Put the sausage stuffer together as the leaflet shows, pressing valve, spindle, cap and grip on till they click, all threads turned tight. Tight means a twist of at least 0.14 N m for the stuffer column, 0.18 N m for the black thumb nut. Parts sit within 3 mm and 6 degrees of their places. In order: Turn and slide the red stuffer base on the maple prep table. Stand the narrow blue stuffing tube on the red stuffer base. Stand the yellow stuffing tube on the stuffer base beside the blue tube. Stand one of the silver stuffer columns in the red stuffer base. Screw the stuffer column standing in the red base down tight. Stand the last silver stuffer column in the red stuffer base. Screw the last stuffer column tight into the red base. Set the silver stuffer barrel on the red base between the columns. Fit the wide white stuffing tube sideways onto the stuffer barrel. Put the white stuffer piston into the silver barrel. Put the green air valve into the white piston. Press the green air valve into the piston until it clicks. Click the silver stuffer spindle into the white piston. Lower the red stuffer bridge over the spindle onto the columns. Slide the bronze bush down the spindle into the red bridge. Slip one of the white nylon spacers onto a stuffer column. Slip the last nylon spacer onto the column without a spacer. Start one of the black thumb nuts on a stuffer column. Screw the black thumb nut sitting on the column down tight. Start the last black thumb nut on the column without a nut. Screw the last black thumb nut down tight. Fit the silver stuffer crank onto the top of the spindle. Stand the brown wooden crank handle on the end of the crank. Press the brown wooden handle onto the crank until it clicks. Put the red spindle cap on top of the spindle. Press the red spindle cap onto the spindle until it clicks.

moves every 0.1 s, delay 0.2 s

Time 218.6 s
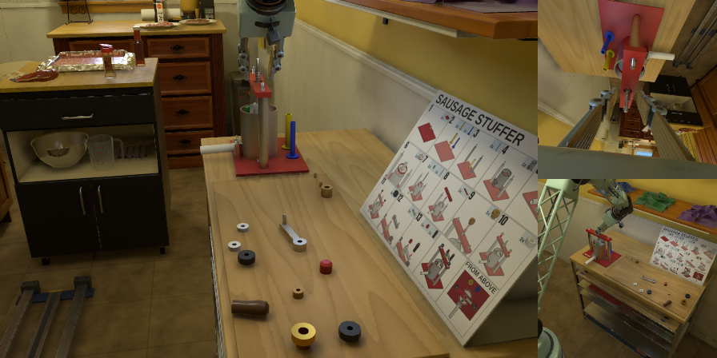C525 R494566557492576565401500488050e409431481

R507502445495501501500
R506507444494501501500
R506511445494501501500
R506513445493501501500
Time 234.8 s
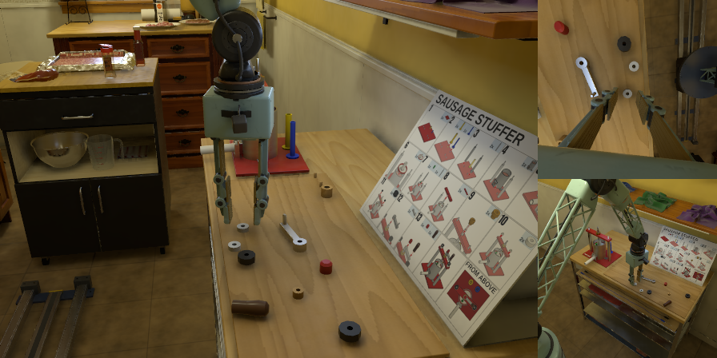C525 R485619464500600500401500510046e418438462

R500513500
R499510500
R499506500
R500503500
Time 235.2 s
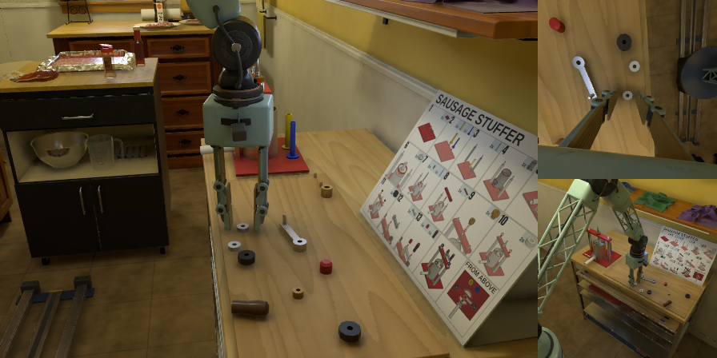C525 R485623464500600500401500510046e421440462

hold
R500501500500500500474
hold
hold
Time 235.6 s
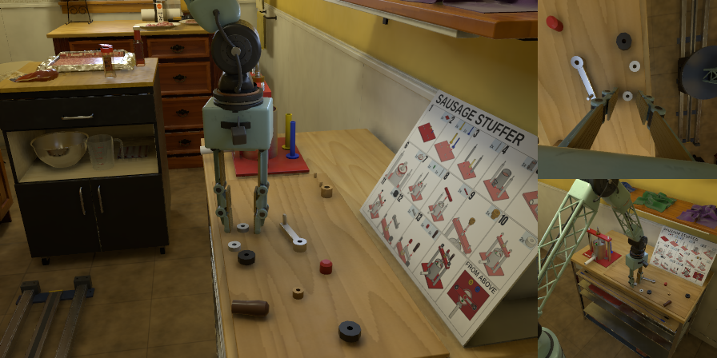C525 R485624464500600500401500510046e421440462

hold
hold
hold
R500498500
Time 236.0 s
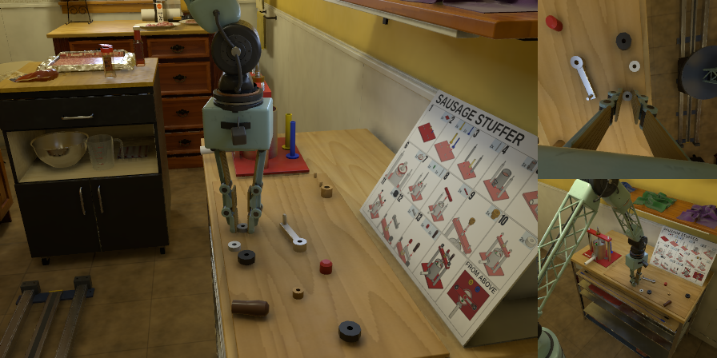C525 R485624464500600500401500510022e421440462

R500491501500500500496
R498483504
R493472512
R487465522500499500500
R481463531500498501500
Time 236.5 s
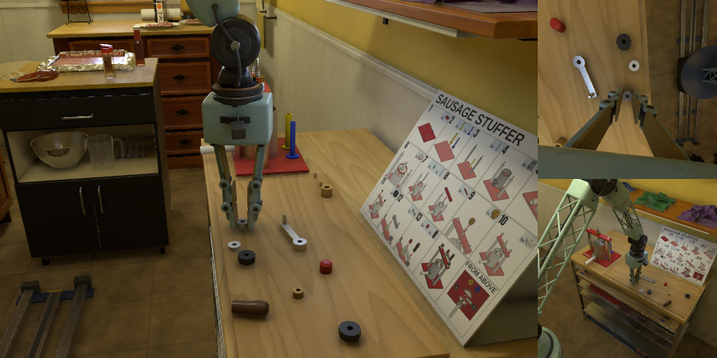C525 R485619466501600500401501510022e416436463

R480467536500497501500
R478471539
R476472541500498502500
R476474542501497502500
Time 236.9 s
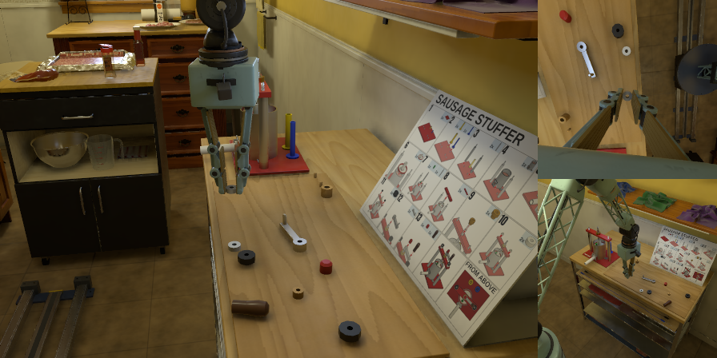C525 R477605479502600499400502507022e403425472

R476475543501497502500
R478476544501497501500
R480476546501497501500
R485476547502497501500
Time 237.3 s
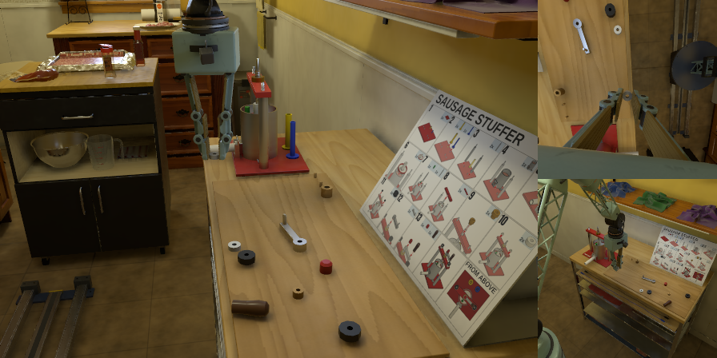C525 R467593497501600499400501504022e390418480

R489476548502496502500
R494477549502496502500
R498478550501497502500
R503479551501497501500
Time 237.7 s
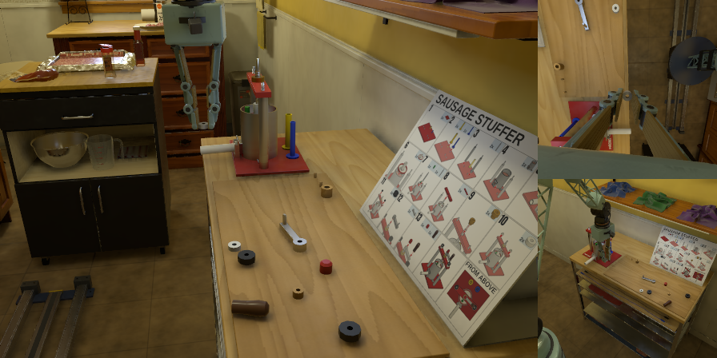C525 R462583517501600499400501499022e382415488

R507479551502497501500
R511480551502497500500
R515481550502497500500
R519483549502496500500
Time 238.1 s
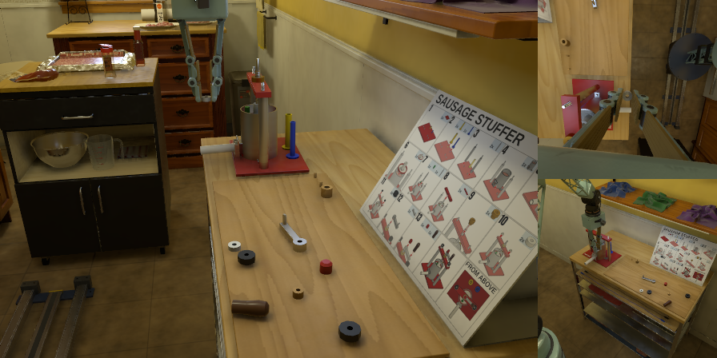C525 R463573538500600498400500495022e381417497

R522484548502496500500
R523485548502497500500
R524485548501498499500
R525486548501498499500
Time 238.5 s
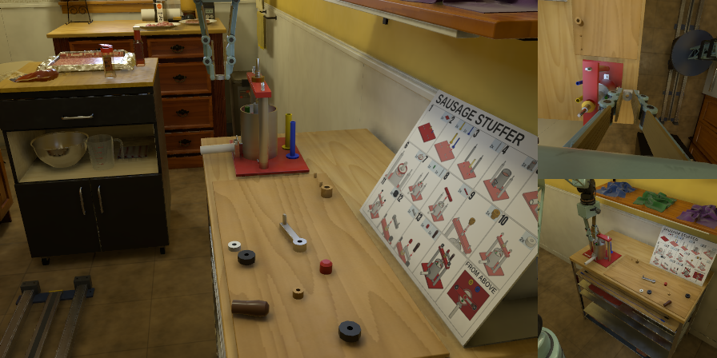C525 R471565558499600499401499490022e386423507

R525489549501497499500
R526494548
R525499547502498499500
R519507535
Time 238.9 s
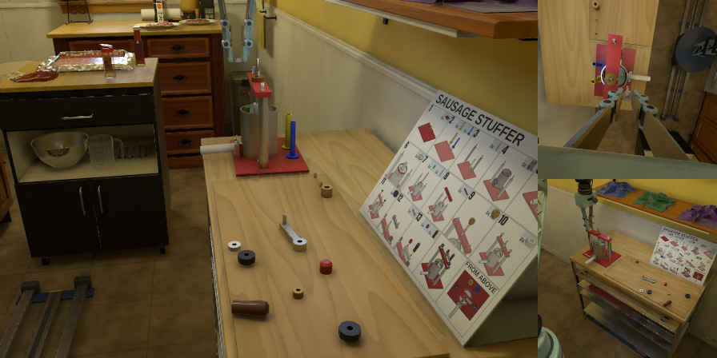C525 R482559578499600498401499486022e394433519

R512515523
R506515511502499498500
R504512504
R501508500
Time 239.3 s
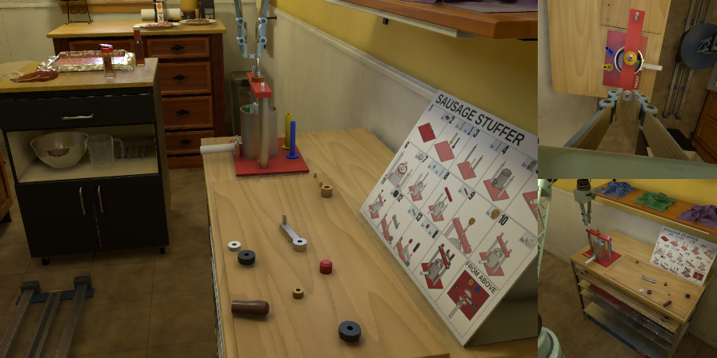C525 R489563591499600499401499485022e399441526

R501506500
hold
hold
hold
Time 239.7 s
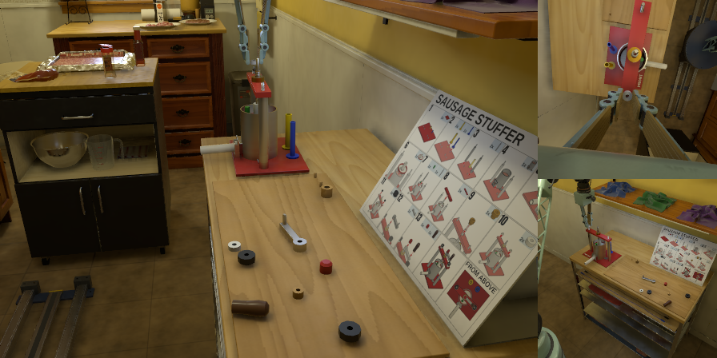C525 R489566592500600500401500484022e399441526

R500502500
R499503500
R499504500
R500503500
R501504500
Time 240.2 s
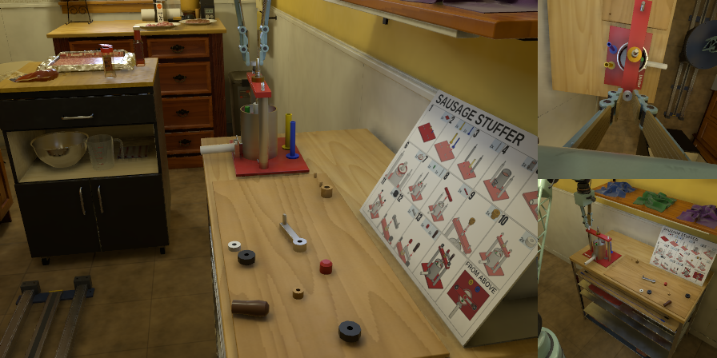C525 R489567592500600500401500484022e400441526

R500506500
R500510500
R500512500
R500510500
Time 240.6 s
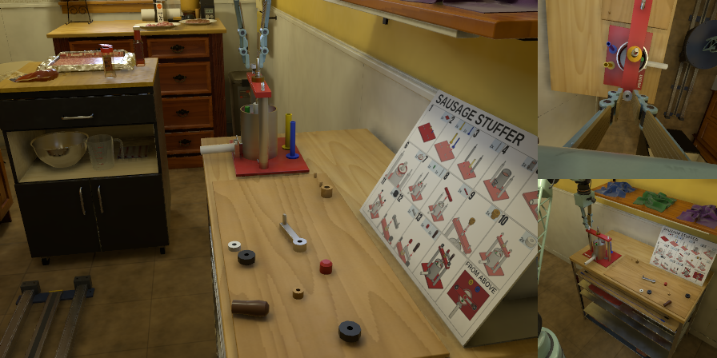C525 R489569592500600500401500484022e400442527

R500505500
hold
hold
R500501500500500500514
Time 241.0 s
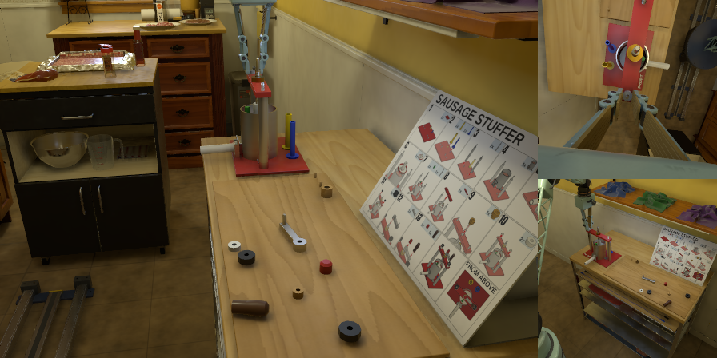C525 R489572592500600500401500484022e401443527

hold
hold
hold
hold
hold
